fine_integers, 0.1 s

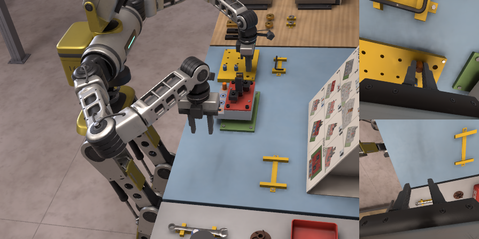R 395 -280 1079, 0 0 -100, 100 1 0, 40. L 464 268 916, 0 1 -100, 0 -100 -1, 15. Base. Camera 670 -1291 2017, -24 72 -65, 97 22 -12
39467,-28039,107873,-22155,-22269,-23,4028,46401,26801,91557,-31355,-42,17,1484,0,0,0

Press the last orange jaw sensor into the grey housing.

39466,-28022,107871,-22153,-22268,-23,4028,46403,26781,91566,-31358,-25,17,0,0,-2,-5
